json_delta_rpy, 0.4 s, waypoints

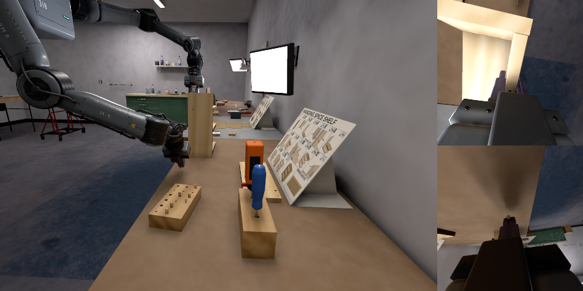R 479 -34 907, 16 59 -79, -97 25 -1, 2. L 546 266 1138, -8 -28 -96, -97 23 1, 22. Base. Camera 487 -873 1227, 16 95 -28, 99 -17 2

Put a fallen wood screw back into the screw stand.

{"right": {"position": {"x": -8.9, "y": -45.1, "z": 8.7}, "rotation": {"roll": -17.1, "pitch": -9.0, "yaw": 17.4}, "grip": 0.00}, "left": {"position": {"x": 0.7, "y": -0.6, "z": 1.0}, "rotation": {"roll": -0.4, "pitch": -0.6, "yaw": -0.2}, "grip": 0.00}, "base": {"forward": 0.2, "left": 0.0, "turn_left": 0.0}}
